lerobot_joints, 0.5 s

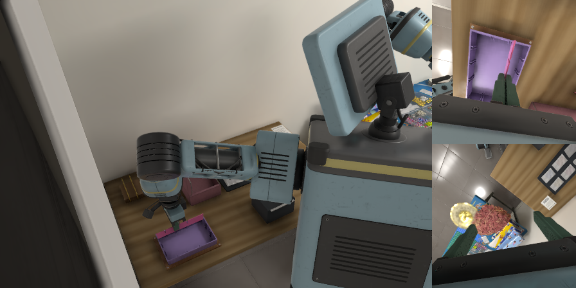R joints 131 1 -76 60 -75 113 -115, 485 10 457, 0 0 -100, 0 100 0, 110. L joints 65 139 -109 129 89 -34 -64, 15 566 83, 1 0 -100, 75 66 1, 1. Torso joints 476. Base. Camera -695 190 1075, 74 22 -63, 25 -97 -5
{"right_j1.pos": 130.5, "right_j2.pos": 1.1, "right_j3.pos": -76.0, "right_j4.pos": 59.8, "right_j5.pos": -75.5, "right_j6.pos": 113.5, "right_j7.pos": -115.5, "right_grip.pos": 100, "left_j1.pos": 65.1, "left_j2.pos": 139.3, "left_j3.pos": -108.8, "left_j4.pos": 128.7, "left_j5.pos": 88.7, "left_j6.pos": -33.9, "left_j7.pos": -64.3, "left_grip.pos": 1, "t1.pos": 475.7, "forward.pos": 0.0, "left.pos": 0.0, "turn_left.pos": 0.0}

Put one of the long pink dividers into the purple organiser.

{"right_j1.pos": 130.5, "right_j2.pos": 1.1, "right_j3.pos": -76.1, "right_j4.pos": 59.7, "right_j5.pos": -75.5, "right_j6.pos": 113.5, "right_j7.pos": -115.5, "right_grip.pos": 100, "left_j1.pos": 65.1, "left_j2.pos": 137.7, "left_j3.pos": -110.7, "left_j4.pos": 128.7, "left_j5.pos": 85.5, "left_j6.pos": -32.4, "left_j7.pos": -62.5, "left_grip.pos": 0, "t1.pos": 475.7, "forward.pos": 0.0, "left.pos": 0.0, "turn_left.pos": 0.0}
